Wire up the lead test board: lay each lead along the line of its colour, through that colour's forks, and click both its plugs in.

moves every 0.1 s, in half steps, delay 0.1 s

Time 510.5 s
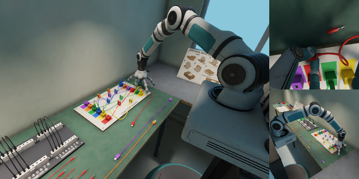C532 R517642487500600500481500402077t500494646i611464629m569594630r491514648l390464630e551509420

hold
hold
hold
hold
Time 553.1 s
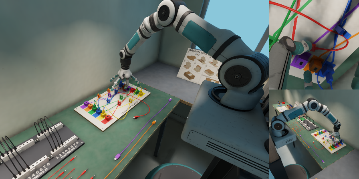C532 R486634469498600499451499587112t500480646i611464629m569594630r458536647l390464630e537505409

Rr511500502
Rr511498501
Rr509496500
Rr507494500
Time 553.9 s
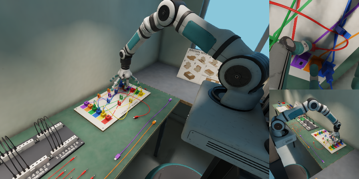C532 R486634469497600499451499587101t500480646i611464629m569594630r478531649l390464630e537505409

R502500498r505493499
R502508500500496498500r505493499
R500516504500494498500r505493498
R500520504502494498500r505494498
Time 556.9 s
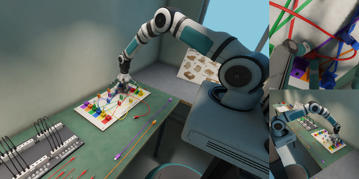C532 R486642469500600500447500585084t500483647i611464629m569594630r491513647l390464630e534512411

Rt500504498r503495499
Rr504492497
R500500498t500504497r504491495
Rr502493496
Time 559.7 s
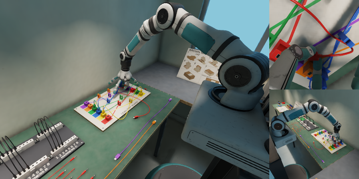C532 R486637469495600497432499574080t500492646i611464629m569594630r496518647l390464630e537507411

R516488500491456509500
R516496500493460507500
R512502501495466506500
R508502501496482504500
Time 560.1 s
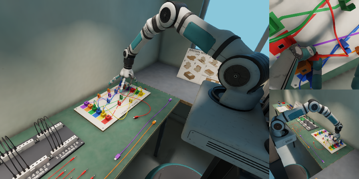C532 R488635469491599490412497548080t500492646i611464629m569594630r496518647l390464630e540507413

hold
hold
hold
R502504500500506498500
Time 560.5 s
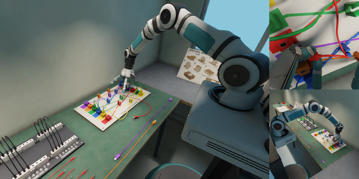C532 R489635470490599487409496541080t500492646i611464629m569594630r496518647l390464630e540508414

R502512500500510498500
R502516500500508500500
R504516502
R504510502
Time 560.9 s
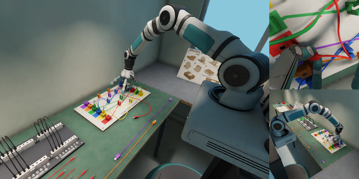C532 R489638470491599487411497545080t500492646i611464629m569594630r496518647l390464630e540509414

R504502502
R506498505
R507496507502500498500
R507490507509500493500
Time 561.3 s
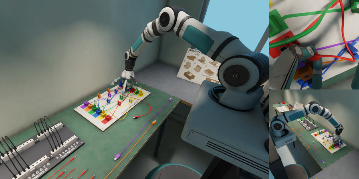C532 R490639471490599488411497546080t500492646i611464629m569594630r496518647l390464630e540511415

R506484505515500490500
R507482507520500486500
R509484509520500484500
R509486509520500484500
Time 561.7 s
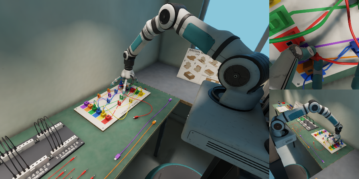C532 R491637473498600497411499545079t500493646i611464629m569594630r497519647l390464630e539507412

R509490509520500486500
R509494509513500491500
hold
R504498502
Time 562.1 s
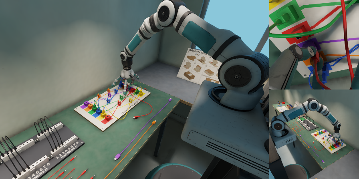C532 R493635475507599510411502545079t500493646i611464629m569594630r497519647l390464630e537505410

R504494500
R498478496500494500500
R495458489500482502500
R497456490500460502500
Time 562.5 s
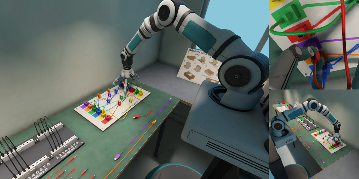C532 R493633475507599510410502544079t500493646i611464629m569594630r496519647l390464630e537504409

R501464494500440504500
R500468496498430504500
R502470496498430504500
R508476497498430504500
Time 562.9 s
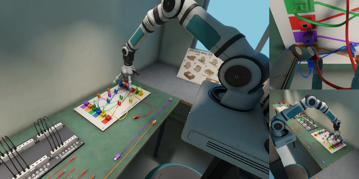C532 R493625474500599511400500505079t500493646i611464629m569594630r496519647l390464630e540496407

R516482498498428504500
R524490497496428504500
R528496497496428504500
R532500497496430504500
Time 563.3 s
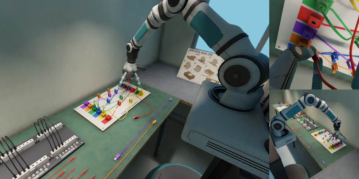C532 R495622473492599507412497453079t500493646i611464629m569594630r496519647l390464630e545491407

R530498497496432502500
R526498497496442502500
R521498496498454502500
R512498497500474502500
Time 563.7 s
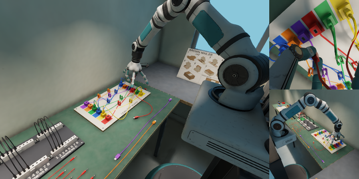C532 R501622473489599499445493417079t500493646i611464629m569594630r496519647l390464630e548491409

R504498498500492500500
hold
hold
hold
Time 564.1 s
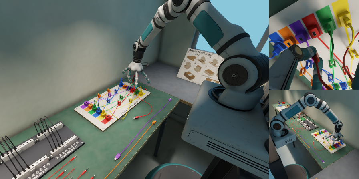C532 R503622472489599497455492411079t500493646i611464629m569594630r496519647l390464630e549491409

hold
hold
hold
hold
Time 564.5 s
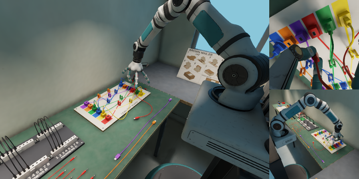C532 R503622472489599497455492411079t500493646i611464629m569594630r496519647l390464630e549491409

hold
hold
hold
hold
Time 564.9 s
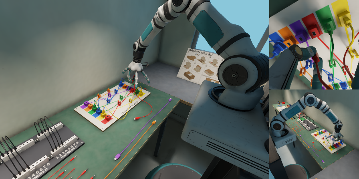C532 R503622472489599497455492411079t500493646i611464629m569594630r496519647l390464630e549491409

hold
hold
hold
hold
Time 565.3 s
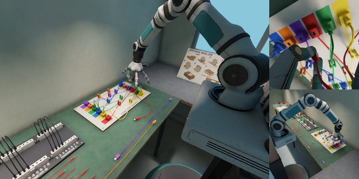C532 R503622472489599497455492411079t500493646i611464629m569594630r496519647l390464630e549491409

hold
hold
R497516510507504509500
R496534522514508516500
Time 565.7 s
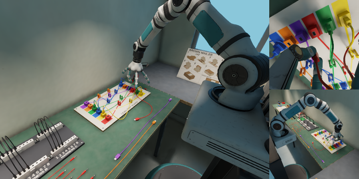C532 R503622472489599497455492411079t500493646i611464629m569594630r496519647l390464630e549491409

R498544520514508516500
R499540512511506511500
R502534504507504507500
R502526500
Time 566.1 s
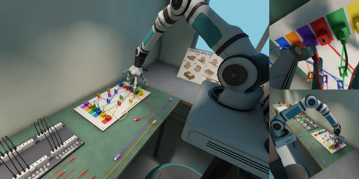C532 R501630477479598507451496413079t500493646i611464629m569594630r496519647l390464630e549495412

R500516500
R500510500
R498504502
R496500504
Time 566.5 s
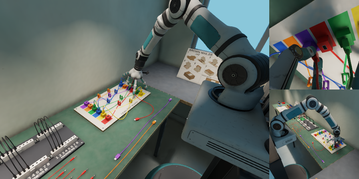C532 R501635477478597508450496413079t500493646i611464629m569594630r496519647l390464630e549497413

R494498503
R493498505
R493498505
R494498503
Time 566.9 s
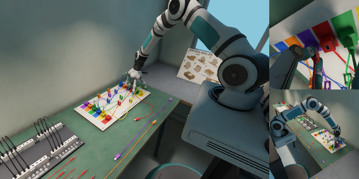C532 R500635478478597508450496413079t500493646i611464629m569594630r496519647l390464630e548499414

hold
hold
R502496498
R507494495
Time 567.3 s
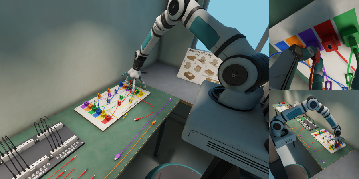C532 R499635479478597508450496413079t500493646i611464629m569594630r497519647l390464630e548499414

R507488495
R509484493
R513484489
R520488486
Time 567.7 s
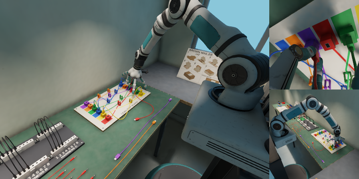C532 R500634478478597509450496413079t500493646i611464629m569594630r497519647l390464630e549497413

R522494484
R518498486
R509500491
hold
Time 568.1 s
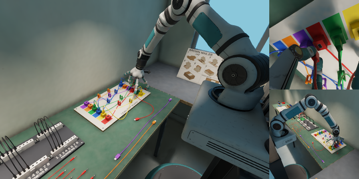C532 R504632475478597509450496413079t500493646i611464629m569594630r497519647l390464630e551493412

hold
R498502498490498485500
R498506498481500474500
R500506500486502480500
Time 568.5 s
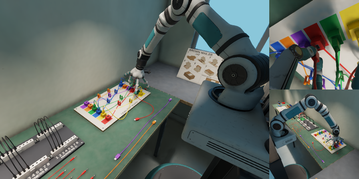C532 R504633474482598505451496413079t500493646i611464629m569594630r497519647l390464630e550495412

hold
hold
hold
hold
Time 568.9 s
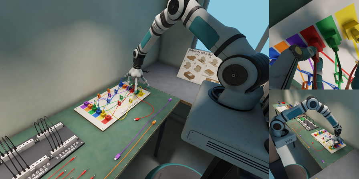C532 R504634474491600499450494414079t500493646i611464629m569594630r497519647l390464630e547498413

R500502498
R500504498
hold
R502502498
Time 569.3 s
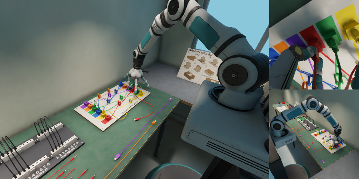C532 R504634474491600499450494414079t500493646i611464629m569594630r496519647l390464630e547499413

R502504498
hold
R502504498
hold
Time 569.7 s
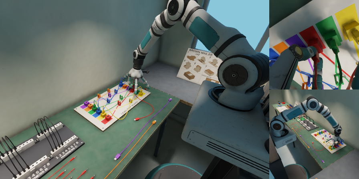C532 R504635474490600499450495414079t500493646i611464629m569594630r496519647l390464630e547499414

hold
R502504498
R502506500
R502508500
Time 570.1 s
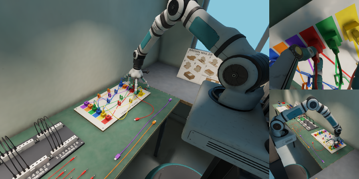C532 R504635474490600499450494414079t500493646i611464629m569594630r496519647l390464630e547499414

hold
R502508498
hold
hold
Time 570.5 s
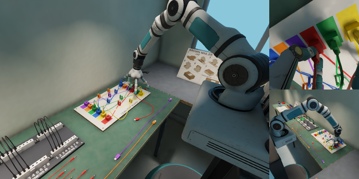C532 R504636474490600499450494414079t500494645i611464629m569594630r497519647l390464630e547500414

hold
hold
R504508496
hold
R502510496
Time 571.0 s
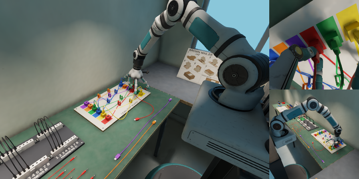C532 R504636474490600499450494414079t500494645i611464629m569594630r497519647l390464630e547500414

R502510498
hold
hold
R502504498
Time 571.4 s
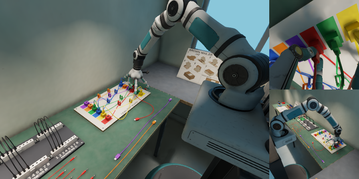C532 R504636475490600499450494414079t500494645i611464629m569594630r497520647l390464630e547500414

R502500498
R500500498500498498500
hold
hold
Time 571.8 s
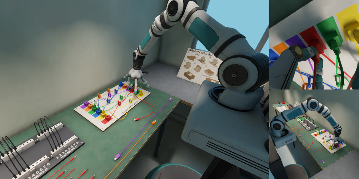C532 R504636474491600499450495414079t500494645i611464629m569594630r497519647l390464630e547500414

hold
Rt500490500m495494507r496506500
Rm492489510
Rt500490499m491488510
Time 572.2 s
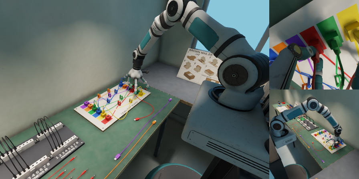C532 R504636474491600499450495413081t500490645i611464629m567592632r496521646l390464630e547500414

R502498500t500495500m490487509r494506500
Rt500499501m490487508r493501500
Rt500501502m490486507r494498500
Rm490486506r495496500
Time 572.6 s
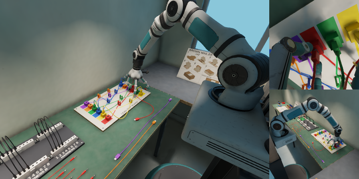C532 R504636475491600499450495413077t500483645i611464629m555576644r489526647l390464630e547500414

Rm490486505
Rm489486504
Rm489486503
Rm489486502r500499500
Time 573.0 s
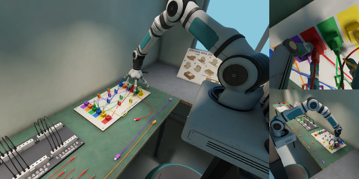C532 R504636475491600499450495413062t500484647i611464629m543560650r485522647l390464630e547500414

Rm490485501
Rm490485500
Rm490486499
Rm490486498
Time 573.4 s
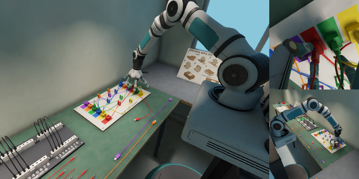C532 R504636475491600499450495413047t500484647i611464629m531542651r485522647l390464630e547500414

Rm490487498
Rm489485497
R502494498m490486497
R500488498m492489497
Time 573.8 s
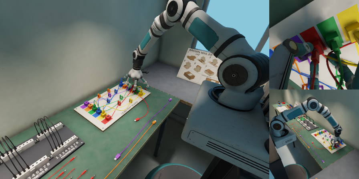C532 R504636475491600499450495413035t500484647i611464629m520527649r485522647l390464630e547500414

R496482496501502492500
R493478493502502482500
R493478493501500486500
R496480496
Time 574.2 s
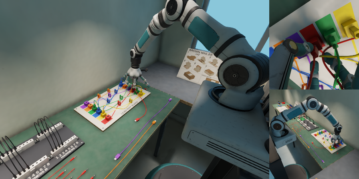C532 R503632474499600500449499414028t500484647i611464629m514519647r485522647l390464630e545499412

R500486498
hold
hold
hold
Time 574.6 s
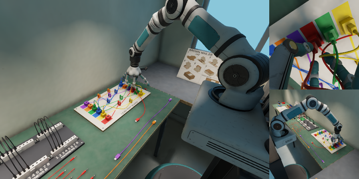C532 R503630473500600500449500414028t500484647i611464629m514519647r485522647l390464630e545498411

Rm506508500
Rm507510500
Rm513518505
Rm513518504
Rm514519502
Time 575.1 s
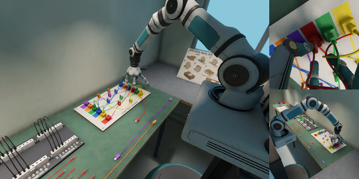C532 R503630474499600500449500414036t500484647i611464629m521529648r485522647l390464630e545498411

Rm514519500
Rm514519499
Rm514519497
Rm514519495
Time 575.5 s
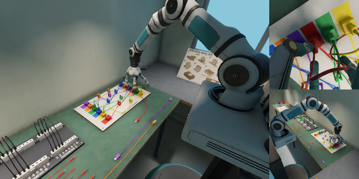C532 R503630474500600500449500414056t500484647i611464629m538553651r485522647l390464630e545498411

Rm514519493
Rm513518491
Rm513518489
Ri499501501m512517487
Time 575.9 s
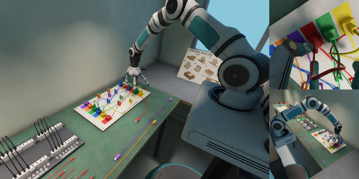C532 R503630474500600500449500414075t500484647i611464629m555575644r485522647l390464630e545498411

Ri486505511m510514488
Ri480507513
Ri480507513
Ri479507510
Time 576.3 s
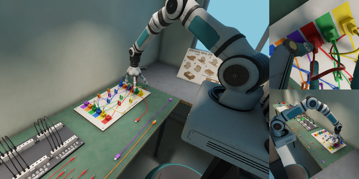C532 R503630474500600500449500414089t500484647i601467638m567593631r485522647l390464630e545498411

Ri478507508
Ri478507507
Ri477507505
Ri477507503
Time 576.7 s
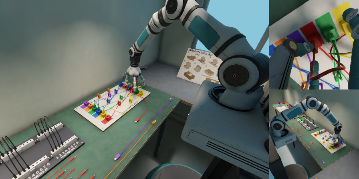C532 R503630474500600500449500414089t500484647i575476649m568593631r485522647l390464630e545498411

Ri477507501
Ri478507499
Ri478507497
Ri480507496
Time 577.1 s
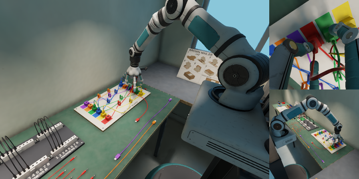C532 R503630474500600500449500414089t500484647i548484652m568593631r485522647l390464630e545498411

Ri495502497
Ri486505497
hold
Ri490503499
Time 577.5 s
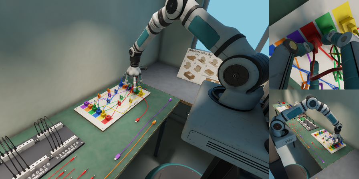C532 R503630474500600500449500414089t500484647i531490648m568593631r485522647l390464630e545498411

hold
hold
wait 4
Rt500506500i491503500r505492500
hold
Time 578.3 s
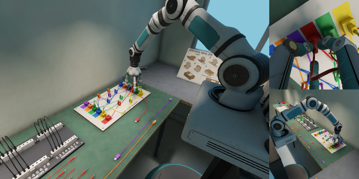C532 R503630474500600500449500414089t500484647i521493647m568593631r485522647l390464630e545498411

Ri491503500r506492500
Ri491503499r506492500
Rr506492499
hold
